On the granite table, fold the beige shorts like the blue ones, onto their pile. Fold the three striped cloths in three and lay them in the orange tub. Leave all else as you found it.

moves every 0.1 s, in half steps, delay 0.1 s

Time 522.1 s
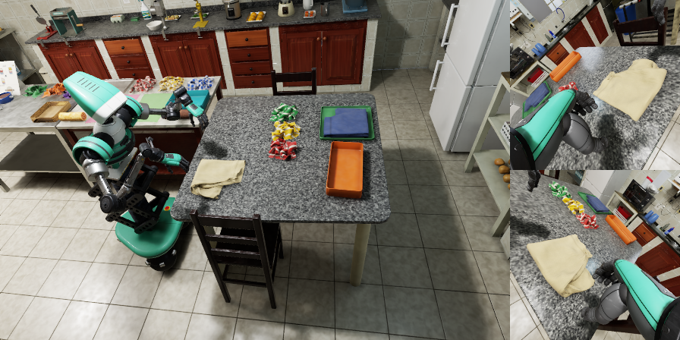C543 R366777563498600508596499528060t515510625i521584626m504584625r487585621l473586610e289784519 L380777655496600493417500555060t515490624i522416625m504415626r487415622l473413609e325787720

hold
R501500503 L501500498
R508508513498500499500 L505508485
R519518524 L511518470503500499500
R532532537497500501500 L519532454503500497500
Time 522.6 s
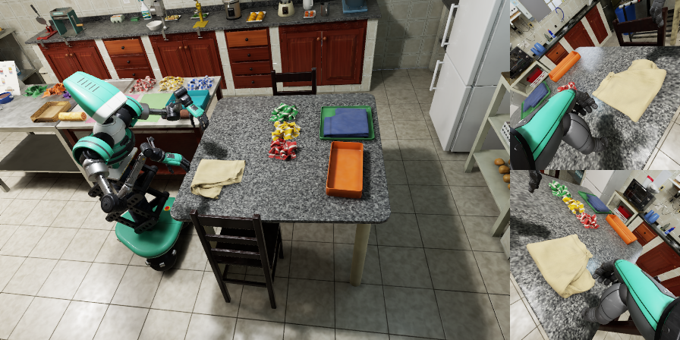C543 R367778565498600507596500528060t515510625i521584626m504584625r487585621l473586610e290784520 L381778653495600493417500555060t515490624i522416625m504415626r487415622l473413609e326787719

R539542546496500501500 L523542442503500497500
R542550549494500498500 L524548438503500497500
R540554548 L523552440505500498500
R535558544497500497500 L520556443505502498500
R533560539494500498500 L519560447503502497500
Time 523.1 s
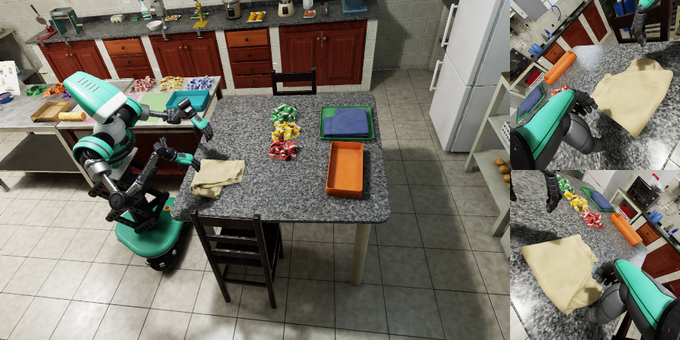C543 R377790576498600504596501528060t515510625i521584626m504585625r487585621l473586610e296788526 L387790638497600497417499556060t515490624i522416625m504415626r487415622l473413609e329790711

R532564537494500498500 L519566454503500497500
R528568535496500499500 L517570459503500497500
R523572530496500499500 L515572465503500497500
R519574524 L511574468501500496500
R516578521 L509576474
